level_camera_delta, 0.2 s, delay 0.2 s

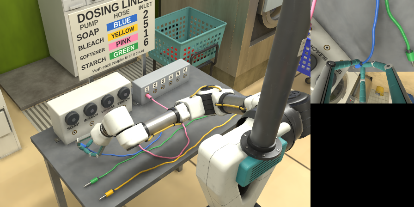R -267 962 903, -52 79 32, -38 11 -92, 8, tips 0 -15 198, 1 6 196, -8 7 199. Base. Camera 1024, 0 63 78, 100 0 0

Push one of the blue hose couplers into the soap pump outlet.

R488509535501530500507t500521492i484485491m523484488 B500500500
